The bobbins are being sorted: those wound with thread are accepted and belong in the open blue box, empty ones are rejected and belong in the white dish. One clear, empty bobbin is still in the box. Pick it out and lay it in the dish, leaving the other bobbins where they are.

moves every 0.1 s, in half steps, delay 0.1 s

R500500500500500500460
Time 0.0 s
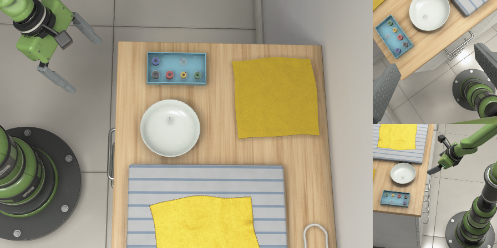C573 R464767362549585479460501409104

R510504502500494500460
R528512509498486498460
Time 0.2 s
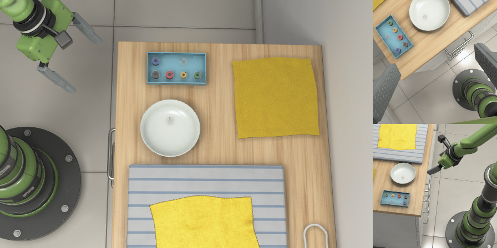C573 R465767362549585479460501408104

R545522514496478498460
R557526519496470496460
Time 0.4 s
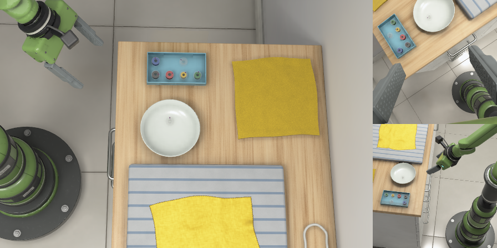C573 R468768363551584481466500406081

R561528521498464494460
R561528523498460494472
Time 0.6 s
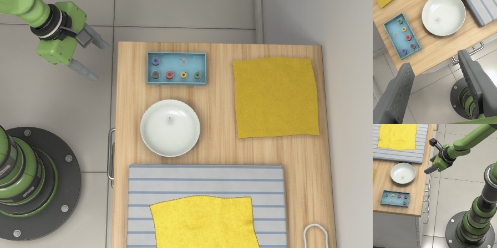C573 R474771365554583486476499403053

R557528521500460492500
R553526520500460492500
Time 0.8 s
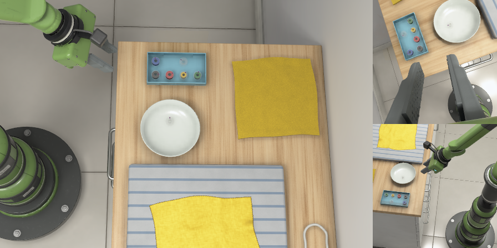C573 R480774367557582494490499400032

R549526520502462492500
R549524520504460492500
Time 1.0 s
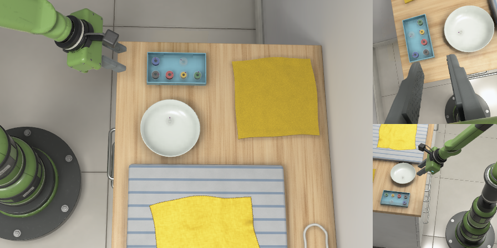C573 R486777369559581502504499400032

R545526518506460492500
R541524518506462492500
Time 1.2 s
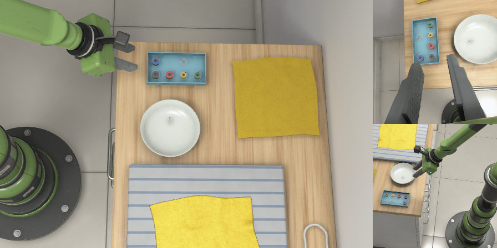C573 R491780371560579512518501402032

R541524518508462492500
R539524518510462492500
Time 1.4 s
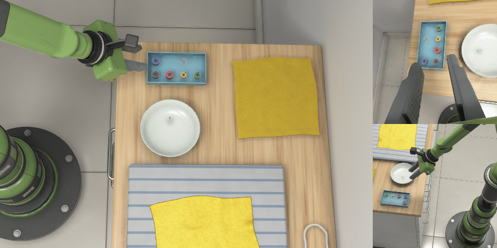C573 R495783373560577522531503405032

R535524518510464492500
R535524518510464492500
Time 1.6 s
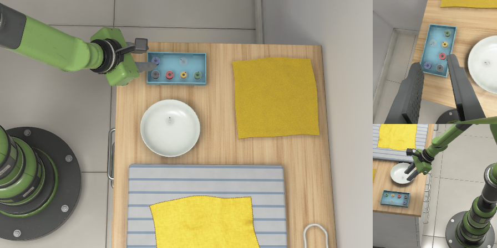C573 R499785375558575533544505410032

R533524518512462491500
R531526517512464491500
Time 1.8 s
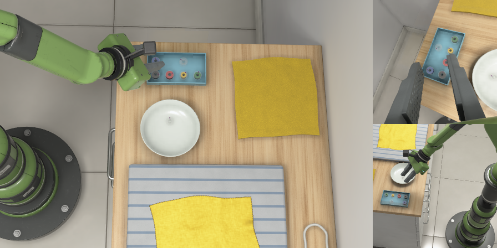C573 R503788377554571546558507419032

R529526517512464491500
R527526517512464493500
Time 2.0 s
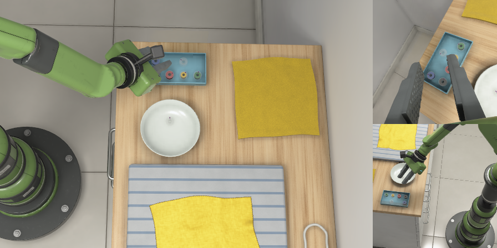C573 R506791379550567555568509427032

R525526515510462490500
R523526515510462490500
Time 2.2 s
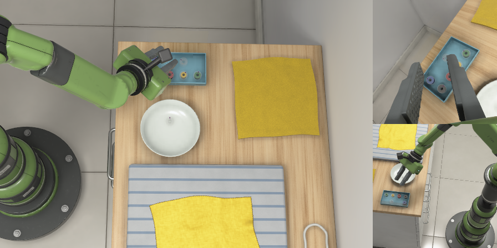C573 R508793381545564562575510435032

R521528515508462490500
R521530515508464490500
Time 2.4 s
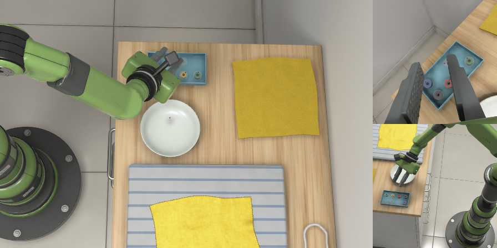C573 R511796382539560570584509446032

R519532517506464490500
R517534517504462490500
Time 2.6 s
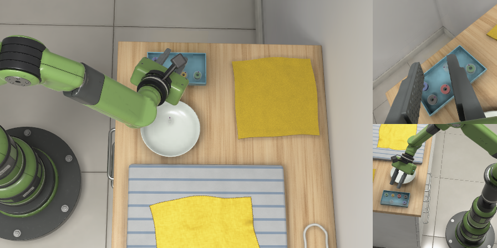C573 R513799384531557576590507458032

R515538517502462490500
R515542519500462490500
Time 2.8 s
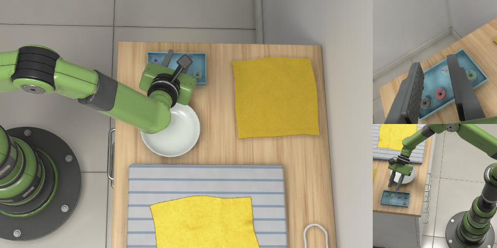C573 R515804386520555581596503474032

R511544519500470492500
R505544516500478496500
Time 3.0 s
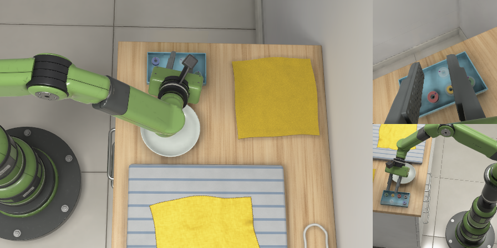C573 R516807387513555583599501484032

R501534512498488498500
hold
